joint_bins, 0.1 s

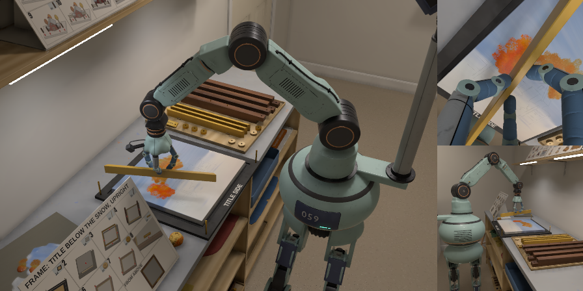R joints 71 40 92 8 46 85, 170 -521 131, 0 0 -100, -95 -32 0, 29, tips 0 -7 145, 26 15 146, -27 15 146. Torso joints 299. Base. Camera 1201 148 1110, -74 -33 -59, -41 91 1

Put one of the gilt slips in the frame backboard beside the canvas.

121 130 122 127 131 156 25 128 128 128 128 128 128 128 128 128 128 128 128 128
